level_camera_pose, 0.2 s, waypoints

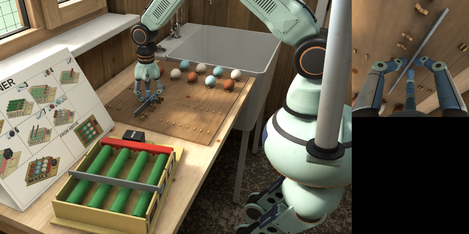R -103 617 1081, 0 100 -1, -91 1 41, 20, tips 0 -18 146, 15 9 147, -15 9 147. Base. Camera 650, 0 55 84, 100 0 0
R474654520500600499409501541020t500500500i500500500m500500500 B500500500

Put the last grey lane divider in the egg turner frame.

R474654520500600499409501541009t500504500i495497500m505497500
